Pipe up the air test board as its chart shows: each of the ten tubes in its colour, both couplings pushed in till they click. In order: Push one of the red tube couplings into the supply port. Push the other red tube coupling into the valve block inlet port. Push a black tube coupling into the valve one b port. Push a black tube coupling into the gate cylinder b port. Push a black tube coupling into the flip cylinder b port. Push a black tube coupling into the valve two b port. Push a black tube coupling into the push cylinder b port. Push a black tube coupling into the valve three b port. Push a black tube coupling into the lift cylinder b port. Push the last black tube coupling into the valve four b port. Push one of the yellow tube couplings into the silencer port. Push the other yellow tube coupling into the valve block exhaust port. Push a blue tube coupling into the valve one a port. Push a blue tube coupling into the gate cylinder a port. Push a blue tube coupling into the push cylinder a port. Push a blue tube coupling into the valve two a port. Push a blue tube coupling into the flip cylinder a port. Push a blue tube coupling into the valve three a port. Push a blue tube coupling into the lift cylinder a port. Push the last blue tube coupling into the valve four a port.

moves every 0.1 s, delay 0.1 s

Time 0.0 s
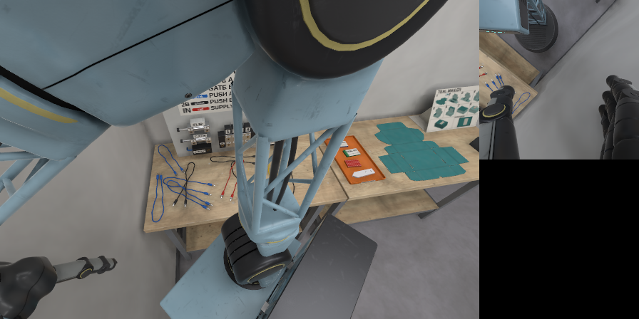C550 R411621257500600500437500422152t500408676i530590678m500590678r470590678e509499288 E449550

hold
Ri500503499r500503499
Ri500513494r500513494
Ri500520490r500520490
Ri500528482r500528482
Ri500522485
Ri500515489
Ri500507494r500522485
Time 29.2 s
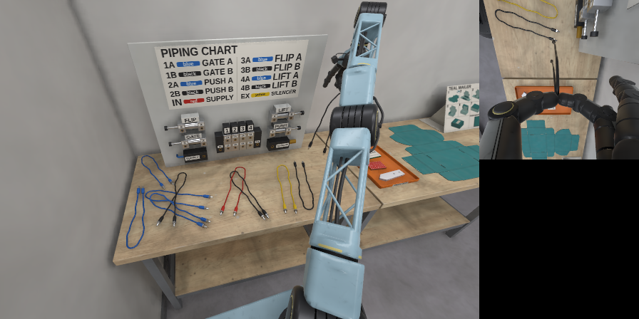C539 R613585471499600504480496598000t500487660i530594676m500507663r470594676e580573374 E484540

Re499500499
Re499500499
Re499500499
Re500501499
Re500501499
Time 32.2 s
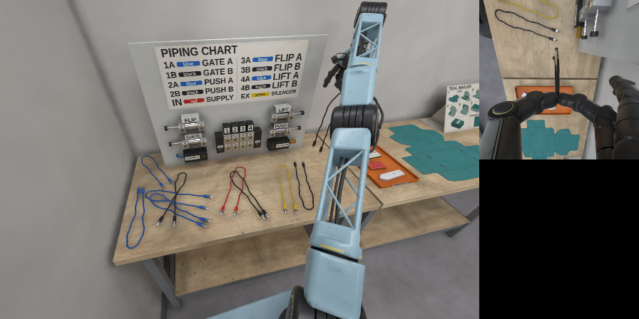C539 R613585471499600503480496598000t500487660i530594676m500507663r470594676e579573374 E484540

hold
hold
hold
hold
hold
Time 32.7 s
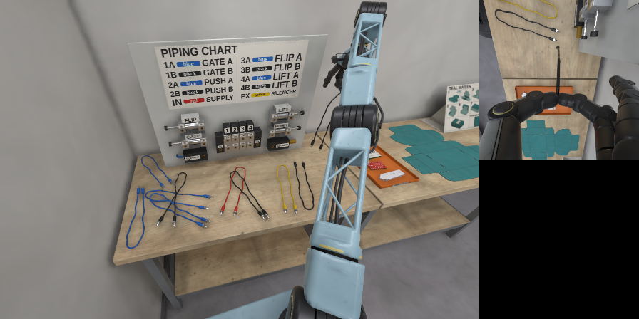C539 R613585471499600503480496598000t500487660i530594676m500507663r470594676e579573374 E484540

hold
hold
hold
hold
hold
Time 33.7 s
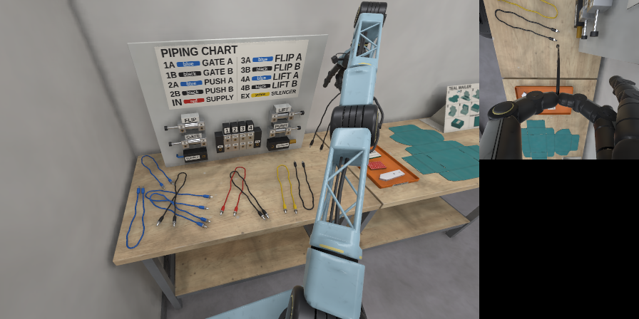C539 R613585471499600503480496598000t500487660i530594676m500507663r470594676e579573374 E484540

hold
hold
hold
hold
hold
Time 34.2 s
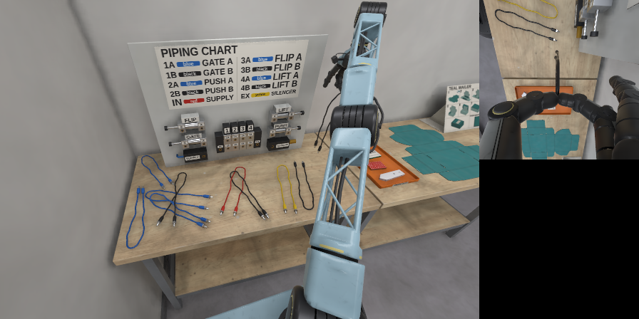C539 R613585471499600503480496598000t500487660i530594676m500507663r470594676e579573374 E484540

hold
hold
hold
hold
hold
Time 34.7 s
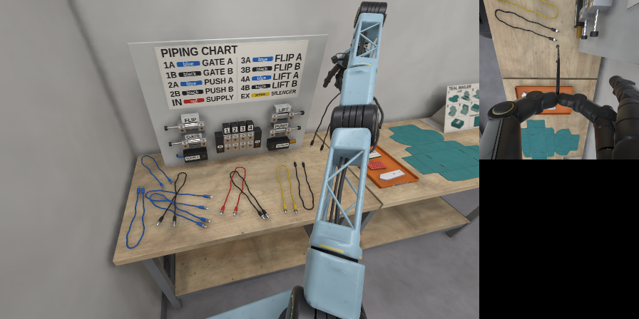C539 R613585471499600503480496598000t500487660i530594676m500507663r470594676e579573374 E484540

hold
hold
hold
hold
hold
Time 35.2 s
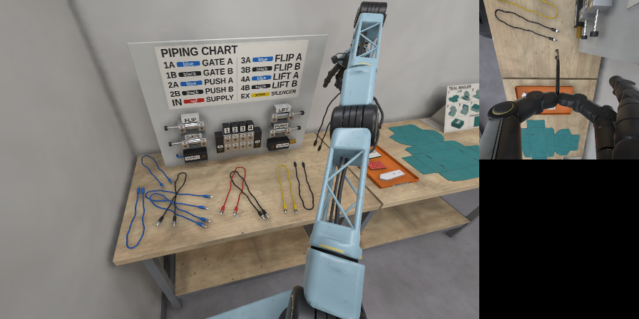C539 R613585471499600503480496598000t500487660i530594676m500507663r470594676e579573374 E484540

hold
hold
hold
hold
hold
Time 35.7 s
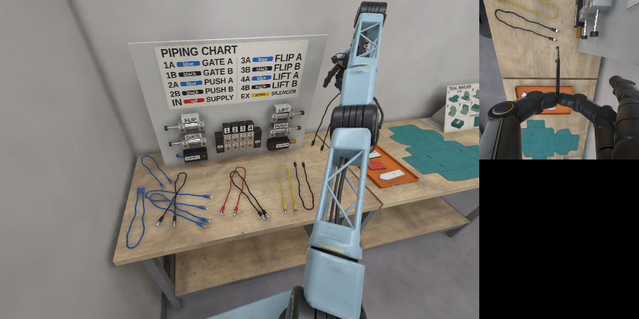C539 R613585471499600503480496598000t500487660i530594676m500507663r470594676e579573374 E484540

hold
hold
hold
hold
hold
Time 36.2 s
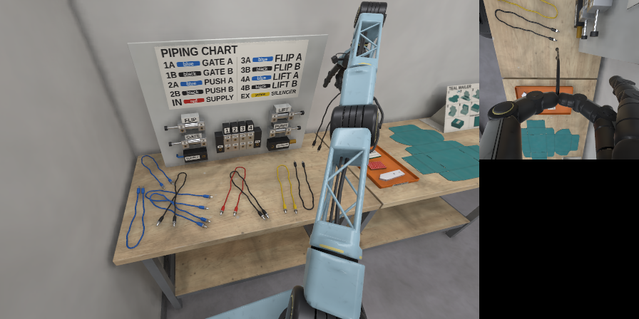C539 R613585471499600503480496598000t500487660i530594676m500507663r470594676e579573374 E484540

hold
hold
R501500500
R502501502501500500500
R504501503502501500500
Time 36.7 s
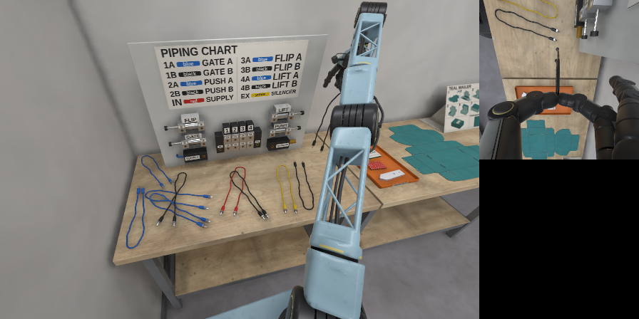C539 R613585471499600504480496598000t500487660i530594676m500507663r470594676e579572373 E484540

R506503505502502500500e498493497
R507504506503502500500e494483494
R506503506504501500500t500512492m500481487e494482493
R508506507504501500500t500514491m500479485e495483492
R507508508504502500500t500515490m500476482e494481491
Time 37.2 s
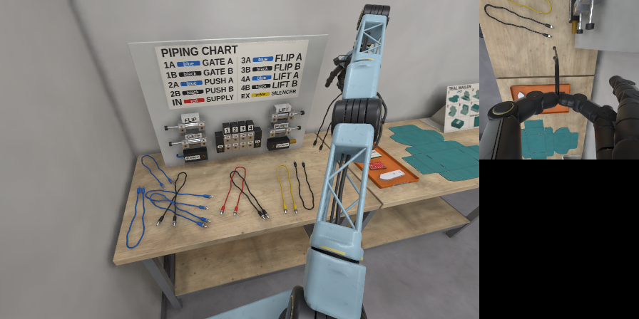C539 R617588475498600509483491598000t500487660i530594676m500507663r470594676e577566371 E484540

R504508507504502499500t500517489m500474480e493479489
R503509506504501499500t500519487m500471477e492478488
R501511506504500499500t500520486m500470476e491477487
R499512505504500498500e491477487
R495511504504499498500e491478486
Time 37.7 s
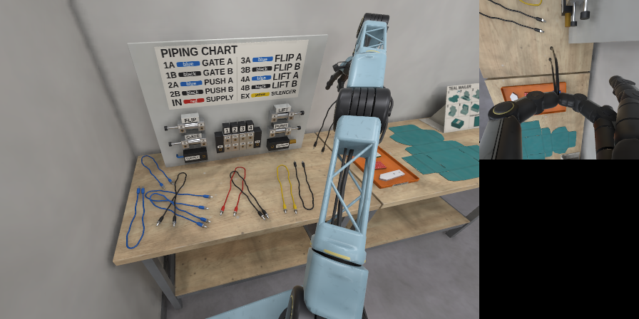C539 R618594478500599515485485598000t500487660i530594676m500507663r470594676e574556365 E484540

R493511504504498498500e492479487
R492511503e492482487
R492510502503499499500e493484489
R492508501503498498500e494485491
R493506500e496490492
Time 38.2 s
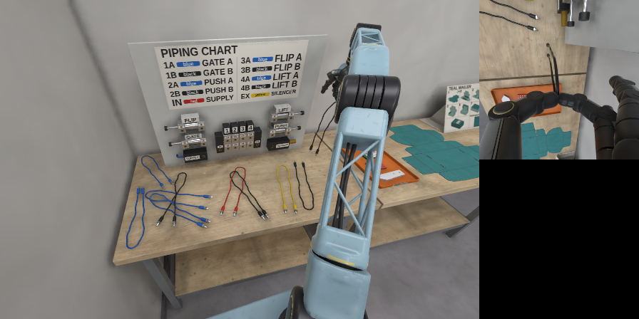C539 R614600480502598521481480596000t500487660i530594676m500507663r470594676e570547359 E484540

R494504500501499499500
R497503500t500518487i500499500m500472478r500499501
Rt500514490i500495502m500477483r500496502
Rt500511493m500482488r500495502
Ri500498501m500483488r500498501
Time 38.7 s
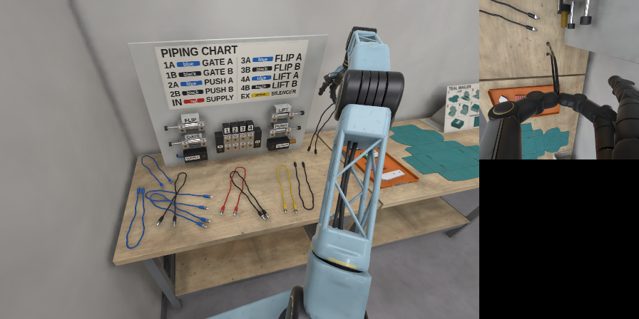C539 R613602480503598521480480596000t500487660i530591678m500507663r470591678e569545358 E484540

Ri500501500r500501499
Ri500503499r500503499
R500502500
R500505500i500502499r500502499
R500509496499500500500
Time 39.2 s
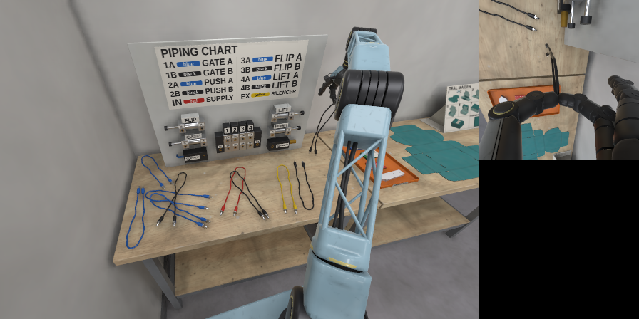C539 R613603480503598521480479596000t500487660i530593677m500507663r470593677e569545358 E484540

R502512490498500501500
R504513481498500501500r500501500
R506514471497500501500
R507513460496499502500t500512492i500501500m500480486
R509512453496499502500t500514491m500478484
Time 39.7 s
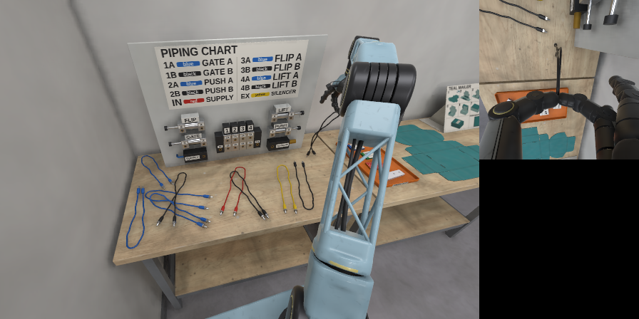C539 R615610468501599517480484597000t500487660i530594676m500507663r470595676e569537350 E484540

R510513449496500502500t500516489m500475481
R509514449495500502500t500517488m500473479
R509518451495500501500t500519486m500471476
R509522452495500501500t500520486m500470475
R508526453496500500500
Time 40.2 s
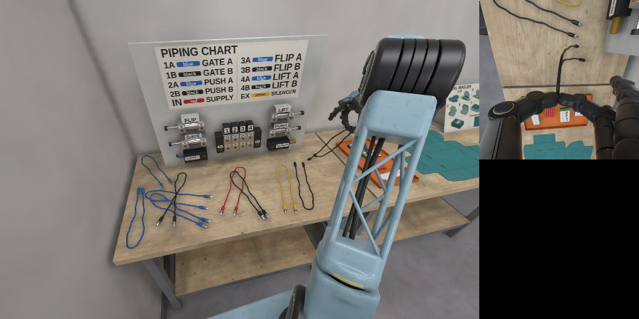C539 R620620440498600510480490598000t500487660i530595676m500507663r470594677e568525334 E484540

R508529455496500500500
R507532458496500500500
R507535460497500500500
R506538463498500500500
R506540465
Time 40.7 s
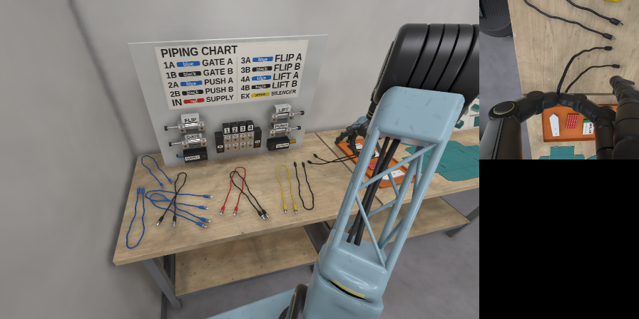C539 R624639418499600505480495598000t500487660i530595677m500507663r470594677e569521326 E484540

R506543470499500500500
R505544474
R503545478
R502544482
R502542486
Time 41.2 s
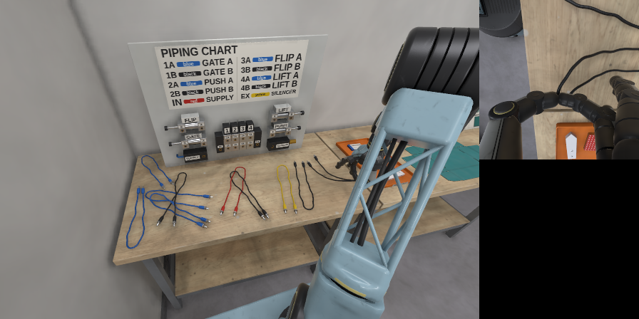C539 R627663404499600504480496598000t500487660i530595677m500507663r470594677e573523328 E484540

R501540490
R501534493
R501527495
R501519496
R500512497t500518487i500499500m500472478
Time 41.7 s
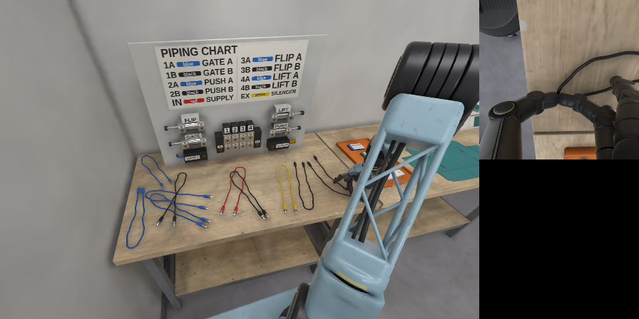C539 R628680400499600504480496598000t500487660i530595677m500507663r470594677e579528334 E484540

R500505499t500513489i500505497m500479482r500505497
R499502500t500500495i500511494m500497492r500518490
Rt500489498i500519489m500513497r500520489
Rt500487499i500523485m500517498r500522485
Rt500486501i500518487m500518501r500515489
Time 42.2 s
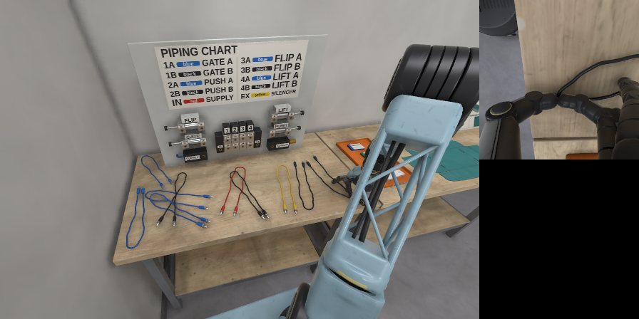C539 R628682400499600504480496598011t500481657i530613666m500515659r470615665e579529334 E484540

Rt500493500i500512490m500509501r500510492
Ri500506495
Rm500499500
hold
Rm500500501r500501499
R500496500t500496501m500504500
